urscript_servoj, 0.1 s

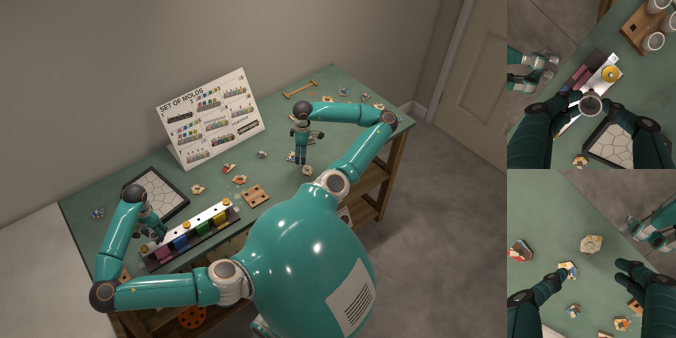R joints -38 91 86 134 -69 99 100, 287 -390 109, 0 -1 -100, -51 86 0, 67, tips 0 -43 145, 12 42 147, -12 42 147. L joints 113 83 -61 116 -73 100 87, 452 243 127, 0 1 -100, 90 43 1, 24, tips 0 21 145, 12 -21 147, -12 -19 147. Torso joints 355. Base. Camera -374 516 1354, 47 -45 -76, -75 -66 -7
servoj([-0.6622, 1.5965, 1.4977, 2.3383, -1.2082, 1.7249, 1.7517]) # right
rq_move(119) # right
set_thumb([0.000, -0.043, 0.145]) # right
set_index([0.012, 0.042, 0.147]) # right
set_middle([-0.012, 0.042, 0.147]) # right
servoj([1.9735, 1.4555, -1.0678, 2.0243, -1.2794, 1.7405, 1.5169]) # left
rq_move(207) # left
set_thumb([0.000, 0.021, 0.145]) # left
set_index([0.012, -0.021, 0.147]) # left
set_middle([-0.012, -0.019, 0.147]) # left
set_torso([0.355])
set_base([0.000, 0.000, 0.0000])

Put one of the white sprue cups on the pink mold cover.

rq_move(117) # right
servoj([1.9677, 1.4545, -1.0692, 2.0167, -1.2773, 1.7378, 1.5092]) # left
rq_move(236) # left
set_thumb([0.000, 0.012, 0.142]) # left
set_index([0.012, -0.013, 0.145]) # left
set_middle([-0.012, -0.012, 0.145]) # left
set_base([0.000, 0.000, -0.0004])
